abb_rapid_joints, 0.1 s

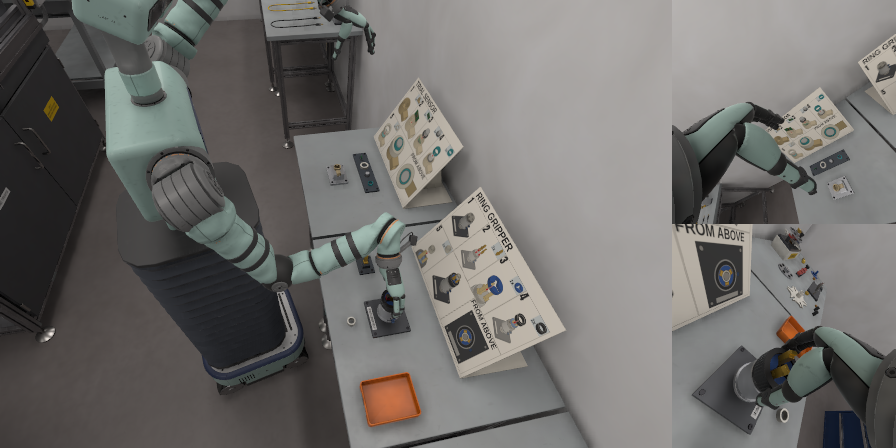R joints 19 9 13 92 22 -143 137, 408 -422 111, 0 0 -100, -22 -98 0, 66, tips 13 0 105, 18 79 106, 4 78 105. L joints 123 48 -84 93 121 -98 102, 475 39 545, 0 0 -100, -100 0 0, 81, tips 13 10 103, 18 -89 104, 3 -90 105. Torso joints 416. Base. Camera 88 -750 960, 26 57 -78, 92 -39 2
T_ROB_R: MoveAbsJ [19.1,9.1,12.5,92.5,22.5,-143.4,137.1], vmax, fine, tool0;
T_ROB_R: g_MoveTo 66.0;
T_ROB_R: Set_thumb [13.1,-0.2,104.6];
T_ROB_R: Set_index [17.8,78.8,105.5];
T_ROB_R: Set_middle [3.8,78.0,104.9];
T_ROB_L: MoveAbsJ [122.5,48.3,-83.9,93.2,121.0,-97.6,101.8], vmax, fine, tool0;
T_ROB_L: g_MoveTo 80.6;
T_ROB_L: Set_thumb [12.7,10.3,103.3];
T_ROB_L: Set_index [17.8,-89.0,104.3];
T_ROB_L: Set_middle [3.4,-89.5,105.2];
Set_torso [416.5];
Set_base [0.0,0.0,0.0];

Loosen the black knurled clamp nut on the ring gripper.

T_ROB_R: MoveAbsJ [18.5,9.8,11.7,93.1,23.1,-142.6,135.7], vmax, fine, tool0;
T_ROB_R: g_MoveTo 57.8;
T_ROB_R: Set_thumb [13.0,4.0,104.6];
T_ROB_R: Set_index [17.8,75.6,105.5];
T_ROB_R: Set_middle [3.8,72.9,104.9];
Set_base [0.1,0.0,0.0];
